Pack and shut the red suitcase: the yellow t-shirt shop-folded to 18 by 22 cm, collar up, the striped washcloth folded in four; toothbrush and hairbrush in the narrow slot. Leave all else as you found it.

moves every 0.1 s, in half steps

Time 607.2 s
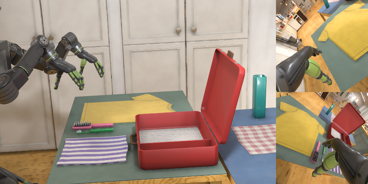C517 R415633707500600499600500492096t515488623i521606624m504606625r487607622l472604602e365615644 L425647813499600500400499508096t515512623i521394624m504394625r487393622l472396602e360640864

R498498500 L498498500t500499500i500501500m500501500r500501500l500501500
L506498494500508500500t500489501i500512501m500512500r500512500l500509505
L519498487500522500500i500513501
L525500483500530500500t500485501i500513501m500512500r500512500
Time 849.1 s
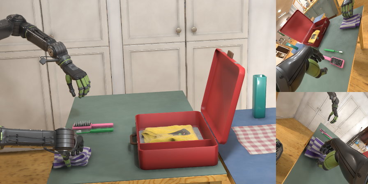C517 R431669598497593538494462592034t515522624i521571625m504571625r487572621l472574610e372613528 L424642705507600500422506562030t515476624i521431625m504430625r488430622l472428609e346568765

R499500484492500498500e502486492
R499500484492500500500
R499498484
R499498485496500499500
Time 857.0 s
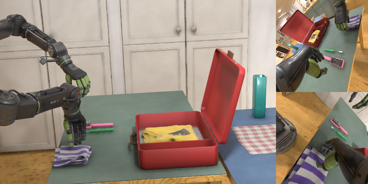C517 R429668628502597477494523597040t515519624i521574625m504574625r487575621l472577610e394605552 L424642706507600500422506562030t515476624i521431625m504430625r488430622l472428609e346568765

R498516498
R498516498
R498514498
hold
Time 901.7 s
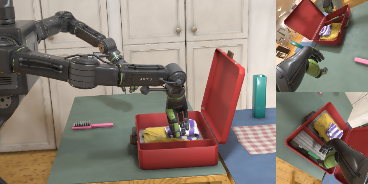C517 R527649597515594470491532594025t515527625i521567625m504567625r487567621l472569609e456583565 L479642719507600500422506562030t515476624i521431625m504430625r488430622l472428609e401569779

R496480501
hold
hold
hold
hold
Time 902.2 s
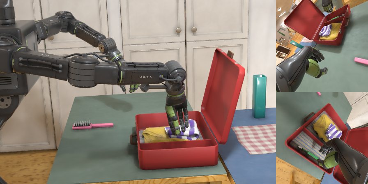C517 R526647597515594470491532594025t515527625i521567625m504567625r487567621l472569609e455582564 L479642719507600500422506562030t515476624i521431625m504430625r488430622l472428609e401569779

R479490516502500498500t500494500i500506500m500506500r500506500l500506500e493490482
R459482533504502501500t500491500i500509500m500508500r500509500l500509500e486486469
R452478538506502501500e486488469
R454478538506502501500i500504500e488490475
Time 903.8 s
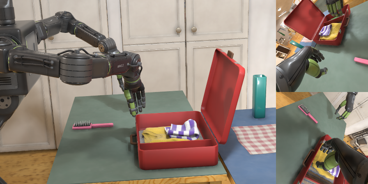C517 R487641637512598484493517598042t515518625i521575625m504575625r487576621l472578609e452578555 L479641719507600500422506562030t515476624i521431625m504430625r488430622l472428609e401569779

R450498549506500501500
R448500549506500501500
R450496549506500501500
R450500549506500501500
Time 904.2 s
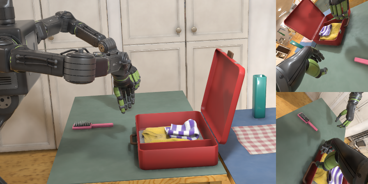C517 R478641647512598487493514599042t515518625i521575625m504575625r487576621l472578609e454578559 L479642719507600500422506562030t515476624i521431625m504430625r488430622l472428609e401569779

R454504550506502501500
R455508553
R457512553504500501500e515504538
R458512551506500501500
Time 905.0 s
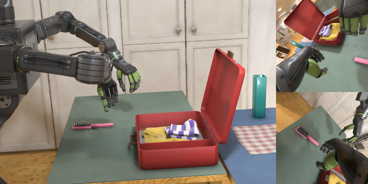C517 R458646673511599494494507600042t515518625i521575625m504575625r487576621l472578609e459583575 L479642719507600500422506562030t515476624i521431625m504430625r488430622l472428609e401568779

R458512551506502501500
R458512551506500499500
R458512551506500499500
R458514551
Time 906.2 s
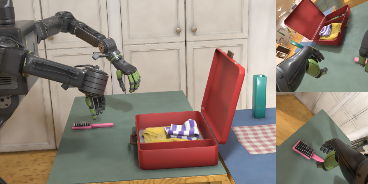C517 R443662696511599500494501600042t515518625i521575625m504575625r487576621l472578609e457600599 L479642719507600500422506562030t515476624i521431625m504430625r488430622l472428609e401569779

hold
hold
R498508498
R498518498502500502500
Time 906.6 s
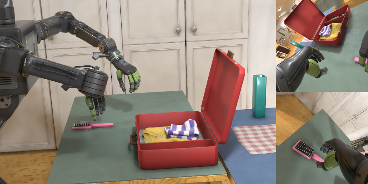C517 R443664696510599500494500600042t515518625i521575625m504575625r487576621l472578609e457600598 L479642719507600500422506562030t515476624i521431625m504430625r488430622l472428609e402569779

R500522498
R500520498500500502500
R498520500
R498520500
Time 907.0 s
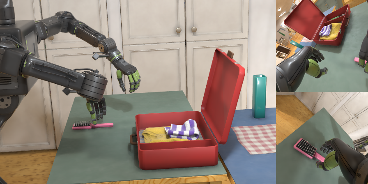C517 R443668696509600500494500600042t515518625i521575625m504575625r487576621l472578609e456603599 L479642719507600500422506562030t515476624i521431625m504430625r488430622l472428609e402569779

R498520500
R498516498
R498516498
R500516498
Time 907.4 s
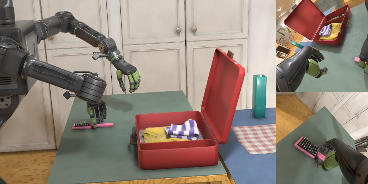C517 R443673696509600500494500600042t515518625i521575625m504575625r487576621l472578609e455606599 L479642719507600500422506562030t515476624i521431625m504430625r488430622l472428609e401569779

hold
R498500498
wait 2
Rt500507500i500496500m500495500r500496500l500494500
hold
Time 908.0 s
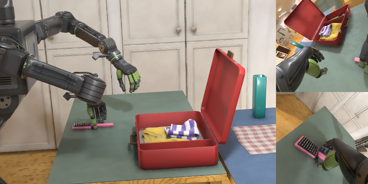C517 R443674696509600500494500600038t515520625i521574625m504573625r487574621l472575609e454606599 L479642719507600500422506562030t515476624i521431625m504430625r488430622l472428609e402569779

Rm500495500r500496500
Rt500506499i500496500m500495500r500496500l500495500
R498500500t500506499i500496500m500495500r500496500l500495500
Rt500505500i500496500m500495500r500496500l500495500
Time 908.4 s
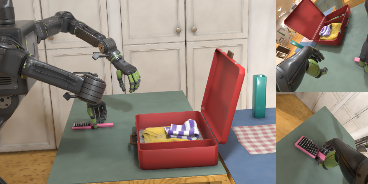C517 R443674696509600500494500600026t515527624i521570625m504566625r487569621l472569609e454606599 L479642719507600500422506562030t515476624i521431625m504430625r488430622l472428609e402569778

Rt500503500i500496500m500495500r500496500l500495500
Rt500503500i500496500m500495500r500496500l500495500
Rt500504500i500495500m500495500r500496500l500495500
R499496496t500499500i500495500m500500499r500496500l500495500
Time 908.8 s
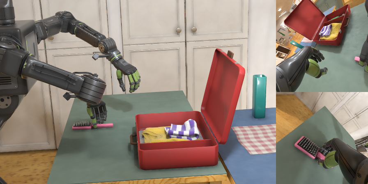C517 R443674696509600501494500600021t515529625i521567625m504563626r487565621l472563609e454606599 L479642719507600500422506562030t515476624i521431625m504430625r488430622l472428609e402569779

R499488496i500495500m500501500r500496500l500495500
R498482498i500495500r500496500l501495500
R498478500t500502500i500499500r500496500
R498478500t501512498i500496499m500497499l500501500
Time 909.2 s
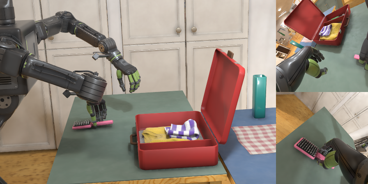C517 R443671696509600500494500600021t515527625i521562626m504564626r487560621l473557609e455605599 L479642719507600500422506562030t515476624i521431625m504430625r488430622l472428609e402569778

R498480498t502522494i499492497m500494498
R501480496t503527490i499487495m500493497r501497499
R501480496i499486495
R501480496t501525490i500483494m500492497r501496499l500499500
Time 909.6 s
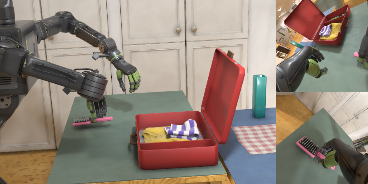C517 R443667696509600500494500600016t516532624i520564626m504562625r488560621l472560609e456603598 L479642719507600500422506562030t515476624i521431625m504430625r488430622l472428609e402569779

R499480496t500524491
R501480496
R501480494
R501484496e505486497
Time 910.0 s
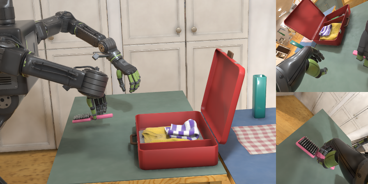C517 R444663695509600500494500600016t516531624i522563626m504561625r488559622l472558609e457601597 L479642719507600500422506562030t515476624i521431625m504430625r488430622l472428609e401569779

R498492498e504488503
hold
hold
hold
R505480485
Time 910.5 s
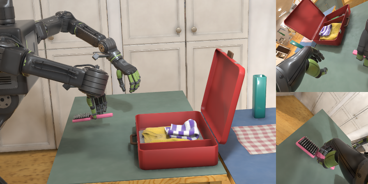C517 R444663695509600500494500600016t516531624i522563626m504561625r488559622l472558609e457599597 L479642719507600500422506562030t515476624i521431625m504430625r488430622l472428609e402568778

R513462472
R519454467
R517456467
R517456467t499525491
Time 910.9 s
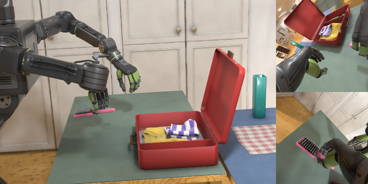C517 R447654689509600500494500600016t516531624i522563626m504561625r488559622l472558609e459593590 L479642719507600500422506562030t515476624i521431625m504430625r488430622l472428609e402568778

R519458467
R524468458
R532478449500498500500
R537482446
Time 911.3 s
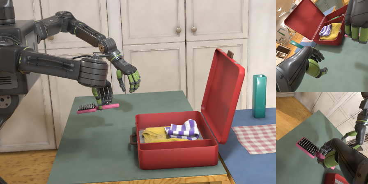C517 R452648681509600500494500600016t516531624i522563626m504561625r488559622l472558609e459587581 L479642719507600500422506562030t515476624i521431625m504430625r488430622l472428609e402568779

R537484446
R537482446500498498500e491474449
R537482446
R537484444
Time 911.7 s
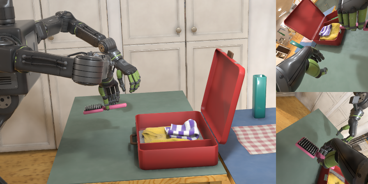C517 R462644668510599501492500600016t515531624i522563626m504561625r488559622l472558609e457582569 L479642719507600500422506562030t515476624i521431625m504430625r488430622l472428609e401568779

R537484446502500498500
R537484446502498498500
R537484446
R537484446t499525491m501494498r500496498
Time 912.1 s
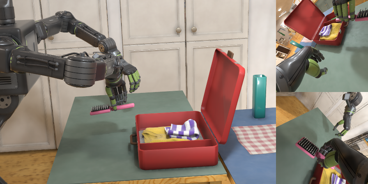C517 R470641657511599502492499600016t515531624i522563626m504561625r488559622l472558609e453581559 L479642719507600500422506562030t515476624i521431625m504430625r488430622l472428609e401568779

R537482444500498498500
R537482444
R537484446e482492468
R538490448500498498500e484494475
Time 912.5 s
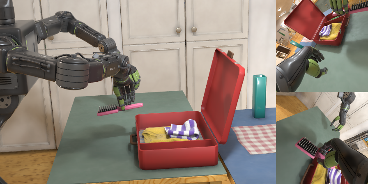C517 R478638646512599503491499600016t515530624i522562625m504561625r487560621l472558609e449580551 L479642719507600500422506562030t515476624i521431625m504430625r488430622l472428609e401568779

R540496453
R541500455500498498500
R541500455
R542500453500498498500
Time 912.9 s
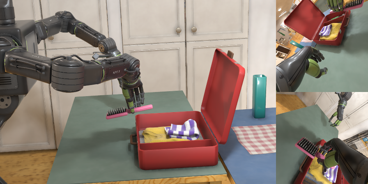C517 R488638635513599503489498599016t515530624i522562625m504561625r487560621l472558609e446581547 L479642719507600500422506562030t515476624i521431625m504430625r488430622l472428609e401569779

R542500453501498496500
R541500455
R541500455500498498500
R541500455502498498500
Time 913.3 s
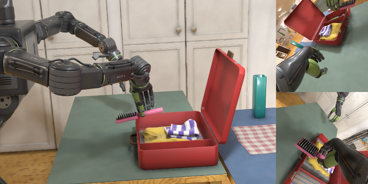C517 R497638626515599504488498599016t515530624i522562625m504561625r487560621l472558609e445583546 L479642719507600500422506562030t515476624i521431625m504430625r488430622l472428609e401569779

R542498453503498496500e500500500
R542498453
R541498455500498498500
R539500455500498498500
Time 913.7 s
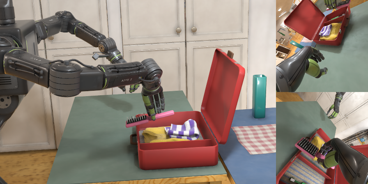C517 R506638616516599506486497599016t515530624i522562625m504561625r487560621l472558609e445584547 L479642719507600500422506562030t515476624i521431625m504430625r488430622l472428609e401568779

R541502457
R544512462500498498500
R548520464501498496500
R549526467501498496500
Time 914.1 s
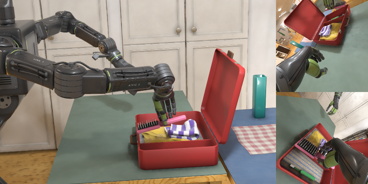C517 R518641606518598507485496599016t515530624i522562625m504561625r487560621l472558609e448586551 L479642719507600500422506562030t515476624i521431625m504430625r488430622l472428609e401568779

R546524470503498496500
R526514481
hold
hold
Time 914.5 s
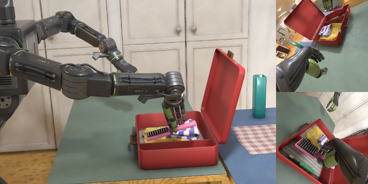C517 R524645602519598508483495598016t515530624i522562625m504561625r487560621l472558609e451588557 L479642719507600500422505562030t515476624i521431625m504430625r488430622l472428609e401568779

hold
R498508498500502500500
R498520498500504500500
R498526498500504500500
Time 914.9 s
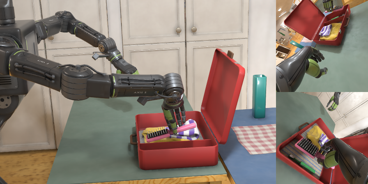C517 R524647602519598508485495599016t515530624i522562625m504561625r487560621l472558609e451589557 L479642719507600500422506562030t515476624i521431625m504430625r488430622l472428609e401568779

R499524496500504500500
R499524496502504500500e501506506
R496524497502504500500t501526491
R498522498
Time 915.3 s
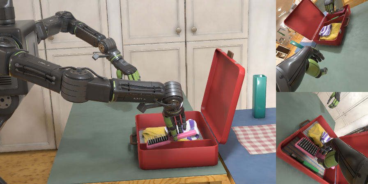C517 R524653601519598508488494599016t515530625i522562625m504561625r487560621l472558609e451591558 L479642719507600500422505562030t515476624i521431625m504430625r488430622l472428609e401569779

R496524499500502500500
R498524500
R498524498
R498524498
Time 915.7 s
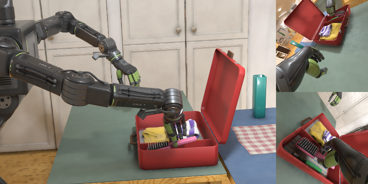C517 R524659601519598508489494599016t515530625i522562625m504561625r487560621l472558609e451595560 L479642719507600500422506562030t515476624i521431625m504430625r488430622l472428609e401569779

R498522500500502500500
R496512499
hold
hold
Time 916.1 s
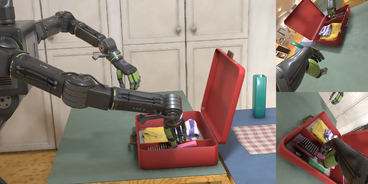C517 R524663601519598508489494599016t515530625i522562625m504561625r487560621l472558609e451596561 L479642719507600500422506562030t515476624i521431625m504430625r488430622l472428609e401569779

hold
R498502500
R498508500
R498512500
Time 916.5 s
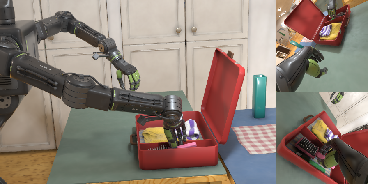C517 R524664601519598508490494599016t515530625i522562625m504561625r487560621l472558609e451597561 L479642719507600500422506562030t515476624i521431625m504430625r488430622l472428609e401569779

R498512500
R498512500
R498512500
R498512500
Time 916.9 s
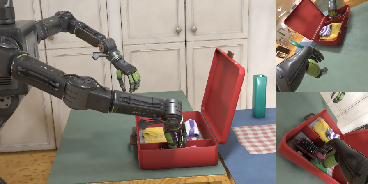C517 R524667601519598508489494599016t515530625i522562625m504561625r487560621l472558609e451599563 L479642719507600500422506562030t515476624i521431625m504430625r488430622l472428609e401569779

R496510499
R496506499
hold
hold
